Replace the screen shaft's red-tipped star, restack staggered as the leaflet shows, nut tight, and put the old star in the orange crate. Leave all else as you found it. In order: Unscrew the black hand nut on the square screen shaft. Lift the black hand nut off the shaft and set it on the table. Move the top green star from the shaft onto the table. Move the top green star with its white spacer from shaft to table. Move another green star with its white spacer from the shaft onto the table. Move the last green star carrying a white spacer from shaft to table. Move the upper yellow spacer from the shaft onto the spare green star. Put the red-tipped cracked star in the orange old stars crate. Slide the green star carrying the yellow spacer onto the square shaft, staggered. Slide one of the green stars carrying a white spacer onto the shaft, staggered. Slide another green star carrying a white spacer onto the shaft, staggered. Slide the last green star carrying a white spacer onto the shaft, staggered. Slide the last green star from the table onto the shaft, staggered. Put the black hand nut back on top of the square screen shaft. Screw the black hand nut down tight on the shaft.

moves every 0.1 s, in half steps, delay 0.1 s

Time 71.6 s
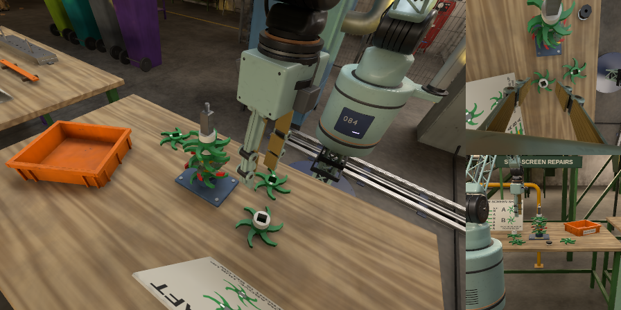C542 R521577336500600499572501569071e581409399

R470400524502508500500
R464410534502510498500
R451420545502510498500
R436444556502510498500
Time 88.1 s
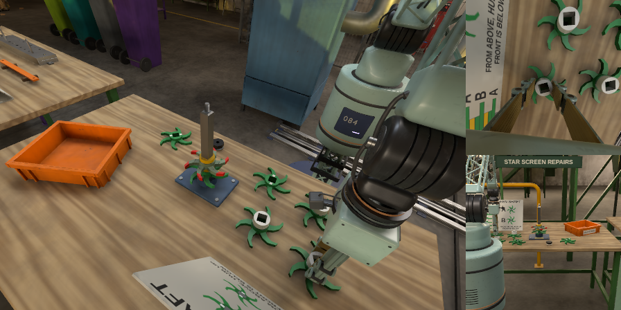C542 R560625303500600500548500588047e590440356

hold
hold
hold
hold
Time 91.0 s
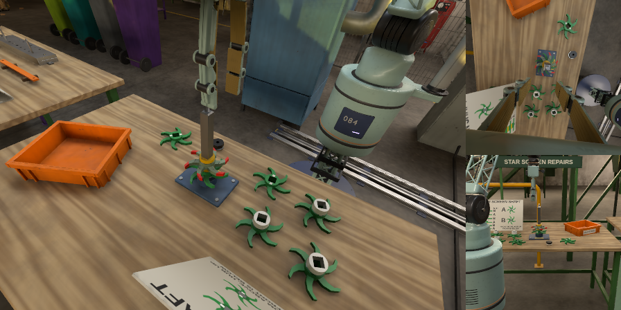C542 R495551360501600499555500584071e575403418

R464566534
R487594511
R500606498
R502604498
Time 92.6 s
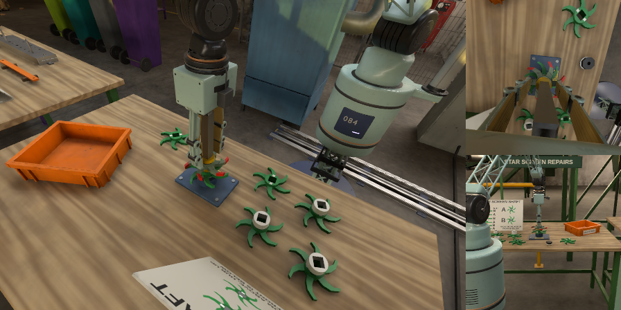C542 R490601365500600500555500583067e553426406

R500500500500500500460
hold
hold
hold
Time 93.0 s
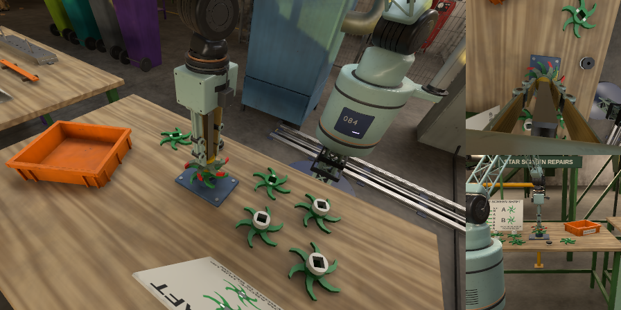C542 R490601365500600500555500583043e553426406

hold
R498476500
R498448500
R500426500
R498418498
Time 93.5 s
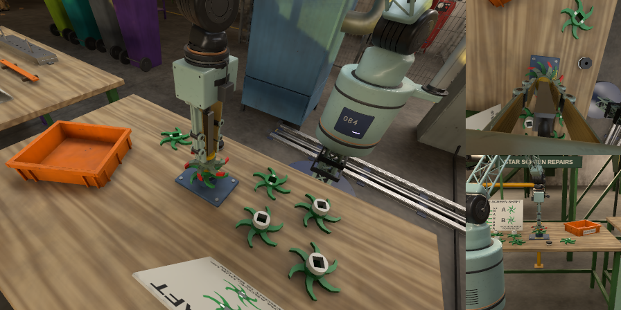C542 R490594365500600500555500583043e557420409

R500412498
R498410498
R500412498
R500412500
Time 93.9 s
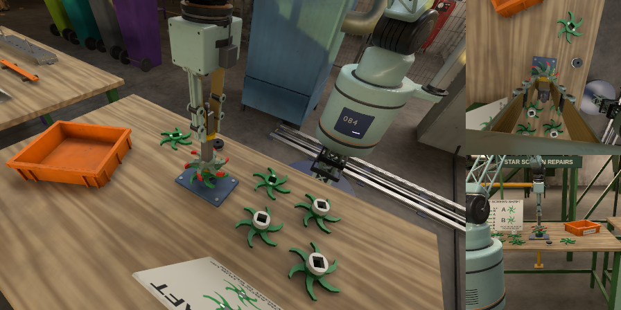C542 R490575365500600501555499583043e565412413

R500412498
R496412500
R493416508500502496500
R487424521500506496500
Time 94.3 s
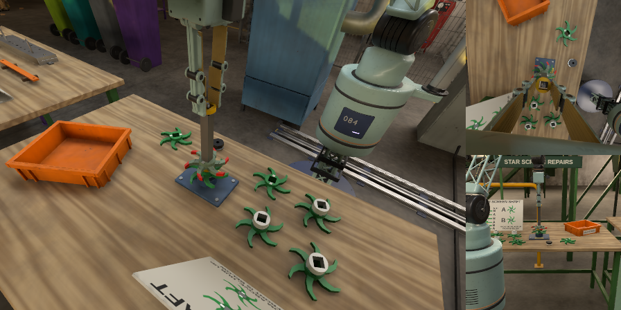C542 R490556365499600500555501583043e573404419

R467452548500512498500
R449484573500518498500
R440510584500522498500
R444524582502522500500
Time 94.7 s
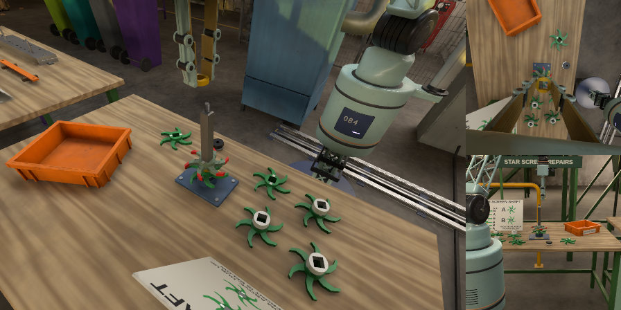C542 R481548377500600499564501577043e569403427

R451544575502522502500
R456562565504522502500
R462580554504522502500
R469588546502520504500
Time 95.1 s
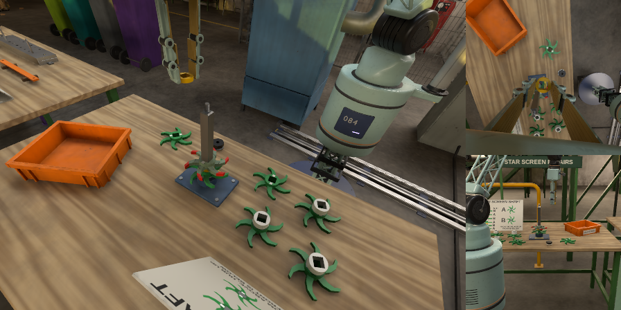C542 R471559392502600499576499565043e558410432

R471590544502520504500
R471590542502520504500
R471592540502520504500
R473590542502520504500
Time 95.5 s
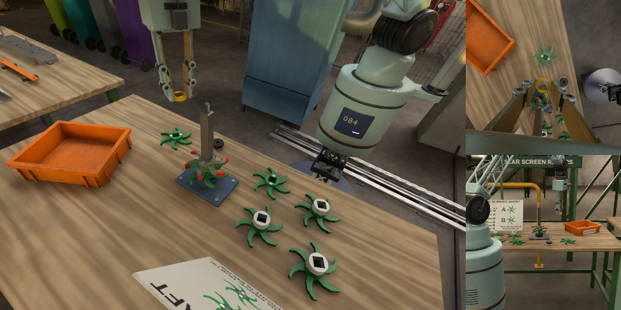C542 R464579402501600500585499552043e546419433

R473590542500520502500
R473592542500520502500
R471592542502520504500
R473586538502518504500
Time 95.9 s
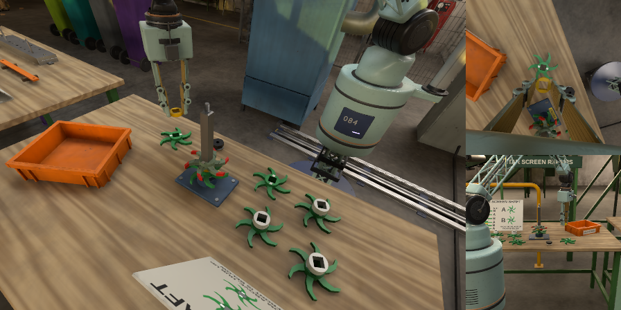C542 R458599411502600500592499538043e534431436

R482570527502514504500
R491550515500508504500
R498524506
R500508502
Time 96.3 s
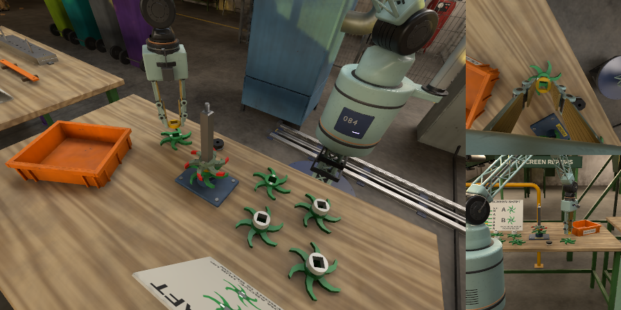C542 R454612416500600500595500530043e528438437

hold
hold
R502518500500502498500
R502536500
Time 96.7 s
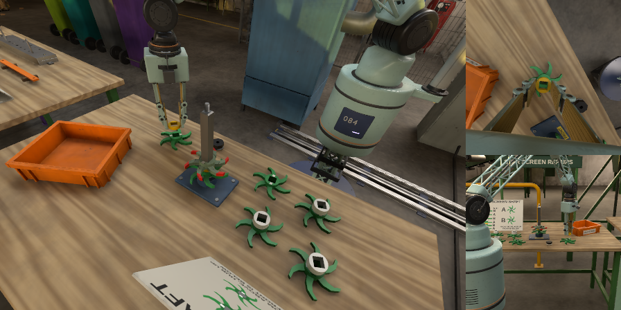C542 R454613416500600500595501530043e527439437

R500540500
R500526500
R500520500
R500520500
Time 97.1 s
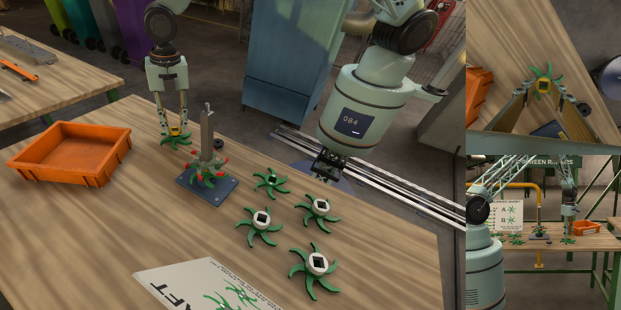C542 R454620416501600500596500529043e524443436

R500510500
R500502500
hold
hold
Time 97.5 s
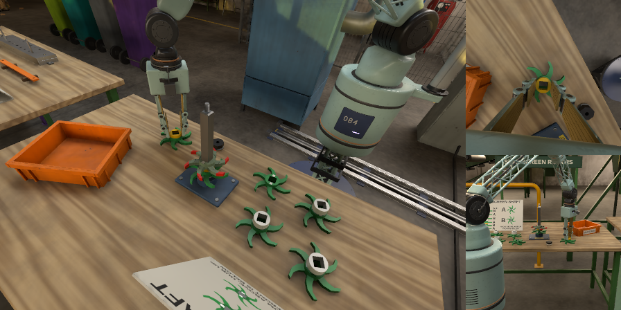C542 R454622416500600500596500529043e523444436

R500500500500500500528
hold
hold
hold
hold
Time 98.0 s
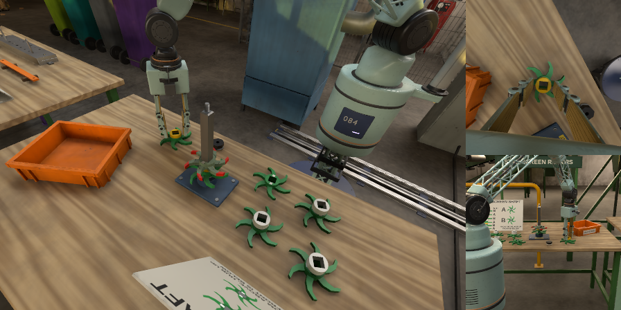C542 R454622416500600500596500529070e523444436

hold
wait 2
R502476500
R504446496502500500500
R511420485504496502500
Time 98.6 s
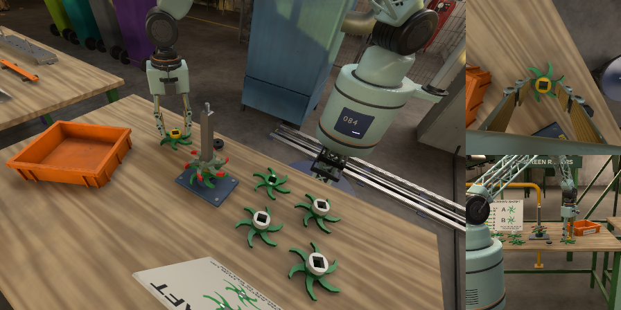C542 R455619416500600500596500529071e526440436

R516410473506494502500
R522406465510492501500
R525406462510492501500
R527410458510492501500
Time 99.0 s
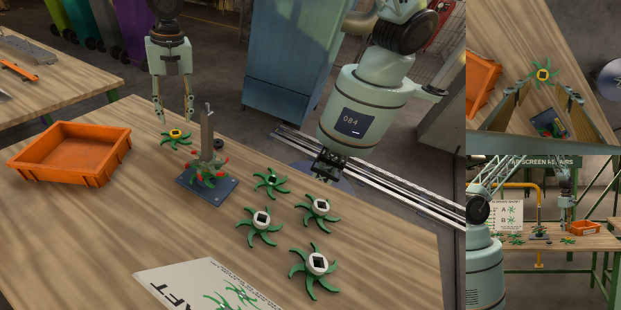C542 R459599410497600504594501534071e539427432

R529408460510492501500
R527408460510490501500
R527408460510490501500
R527408460510492501500
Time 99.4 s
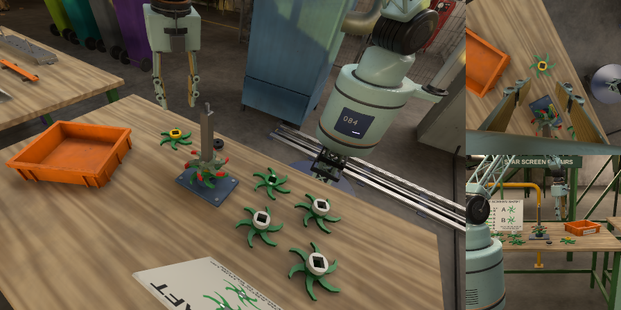C542 R465578402494599511591501540071e553415427

R529410458510492501500
R531412454510492503500
R534418448510492503500
R542436437512490503500
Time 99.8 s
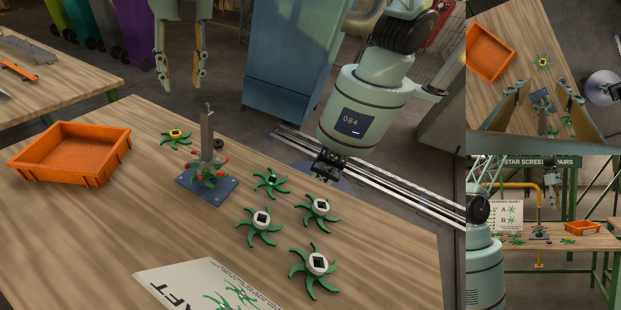C542 R471558392490598517589501546071e566407423

R549454425512490503500
R556476416510490503500
R556496416510492503500
R551520423508492503500
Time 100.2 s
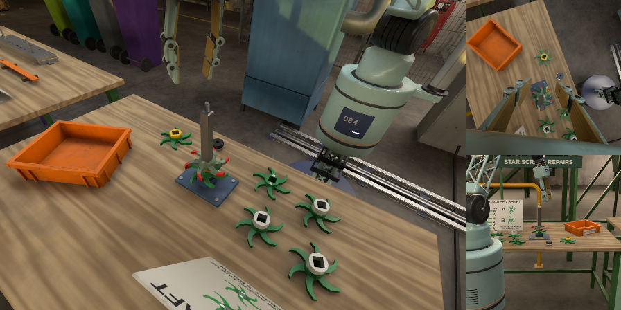C542 R482550376485596523585501553071e576405413

R542544435506494502500
R524574466
R507596488
R500604500
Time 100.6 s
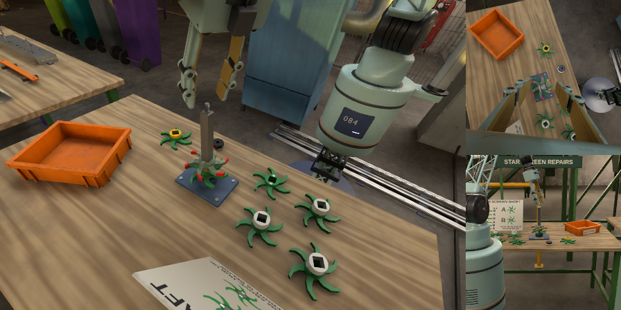C542 R490562364482595527583500555071e574411402

R500604500
R500604500
R500604502
R500598502
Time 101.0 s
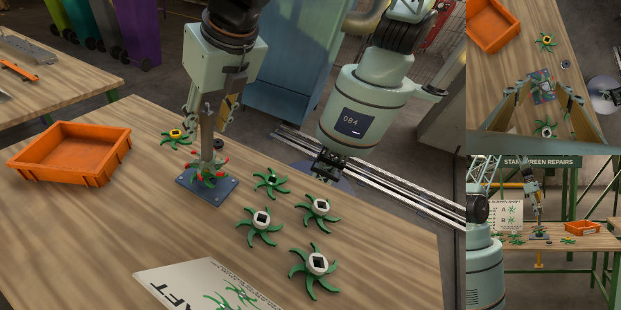C542 R490585364483595527583499555071e565422395

R500588500
R500564500
R500542500
R502520500
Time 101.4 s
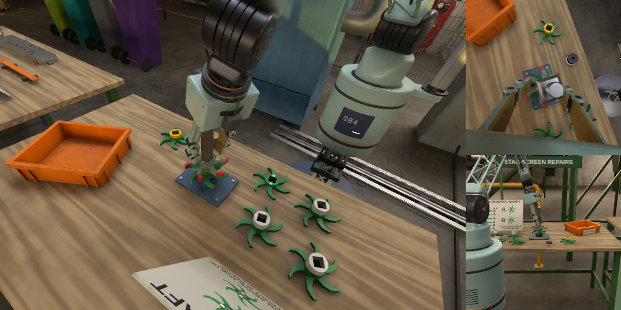C542 R490602364483595527583499555071e560430390

R500506500498498500500
hold
R500498502500500500460
R500500500500500500460
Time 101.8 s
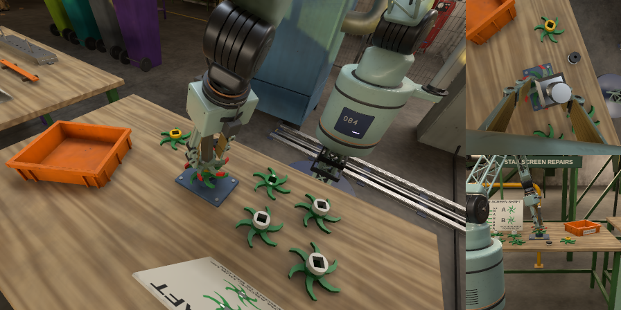C542 R490603364483595526583500556071e560430390

R500500500500500500460
R500500500500500500466
hold
hold
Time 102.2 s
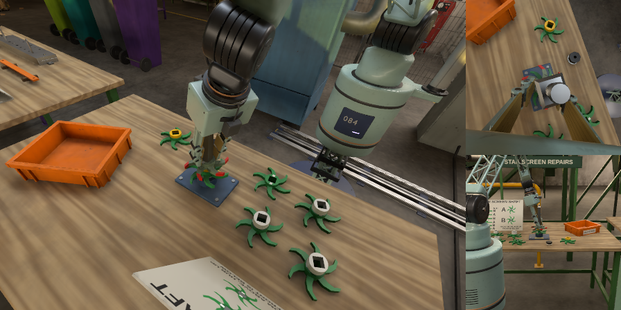C542 R490603364483595526583499556047e560430390

hold
hold
R500476500
R500446500
R500422500
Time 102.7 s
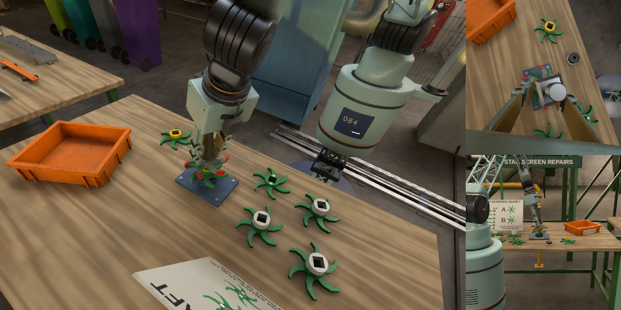C542 R490598364483595526583500556047e562427392

R500414500
R500412500
R500410500
R498410500
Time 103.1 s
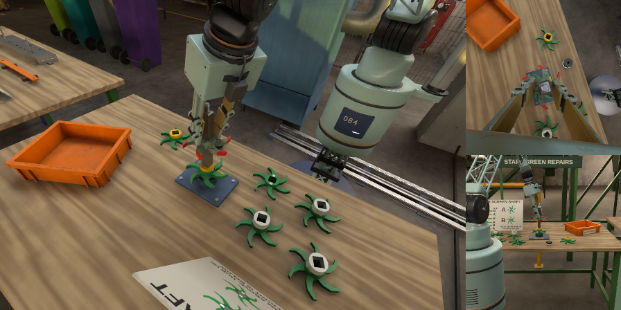C542 R490579364482595526583500556047e569417399

R498408500
R500410500
R498412500
R498412500
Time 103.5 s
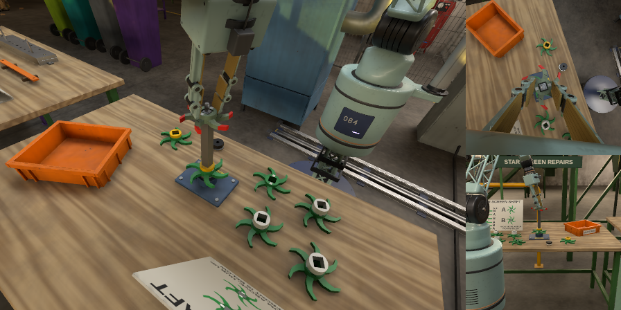C542 R490559365482595525583500556047e577408405

R492416499502498500500
R462436505502492500500
R427464511502486498500
R403498516500480498500
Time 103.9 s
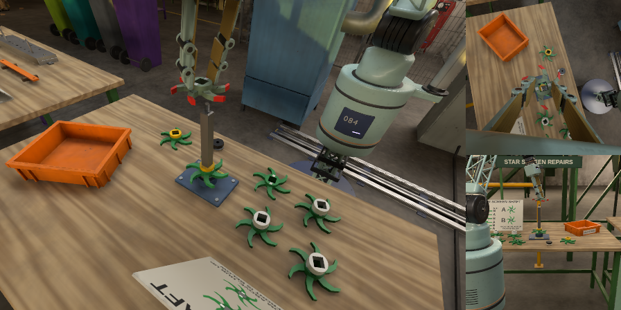C542 R482544366482595525579499561047e577406409

R399522517500478502500
R397538515500476506500
R401546515500476506500
R405552516500476506500
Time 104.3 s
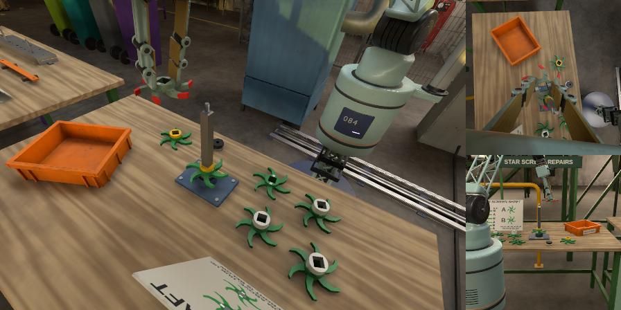C542 R460551369479595522568498574047e563415410

R405554516498476506500
R405556514498474506500
R407556514498476504500
R407556514498476504500
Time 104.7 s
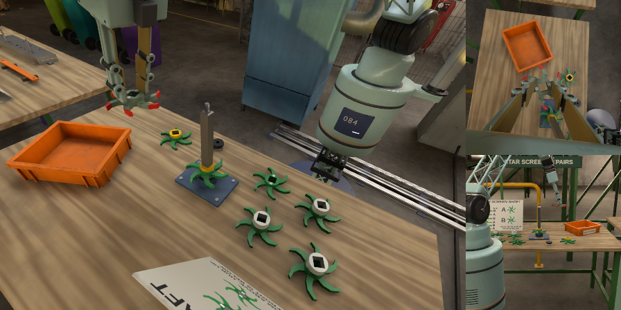C542 R440563372476596518554498584047e550426410

R405556516498476506500
R405556516498476506500
R405558516498476506500
R405558516498476506500
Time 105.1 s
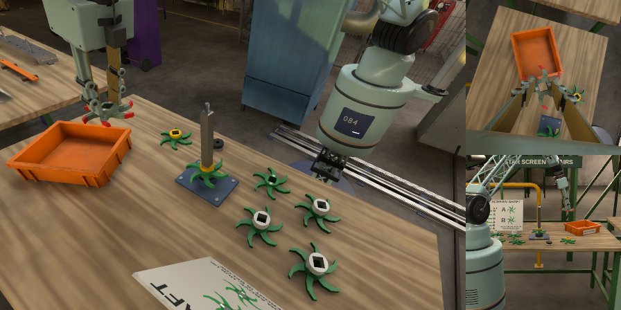C542 R420575375474596513538498592047e536440412

R407556516498476506500
R407556516498476506500
R405558514498476506500
R407560516498476506500
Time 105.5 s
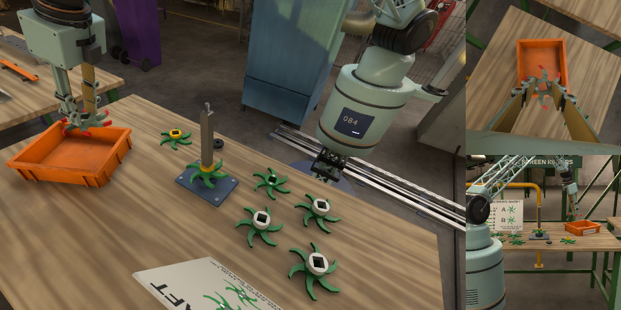C542 R399586378472596507521499598047e522458415

R415560514498478506500
R439558510498486506500
R466552506498492506500
R488530501
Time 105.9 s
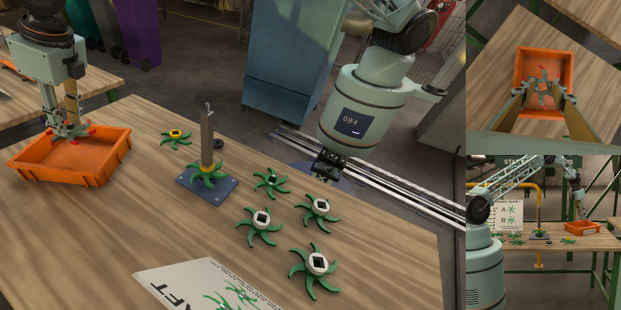C542 R386598381471596503510500600047e513474417

hold
hold
hold
R498502500
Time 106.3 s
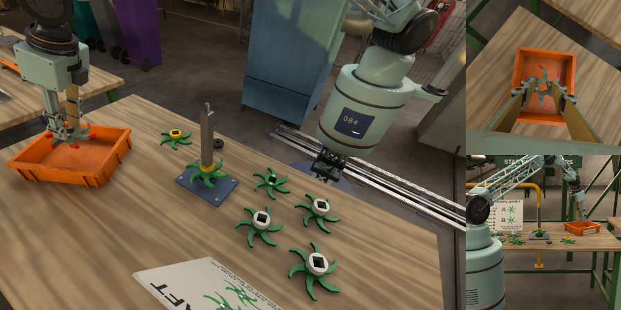C542 R386600380469595503509500600047e513473418

hold
R500514500
R500536500
R498562500
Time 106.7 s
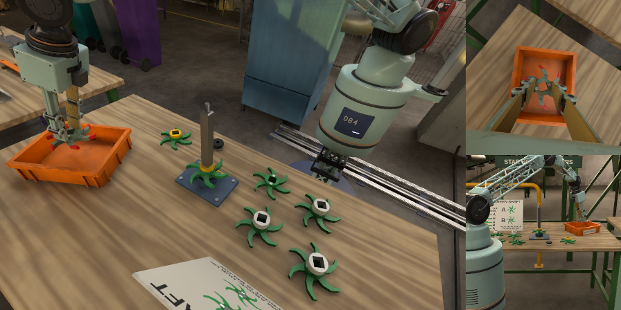C542 R386603381470595503509500600047e512476417

R496576498
R498574498
R498562500
R500542500
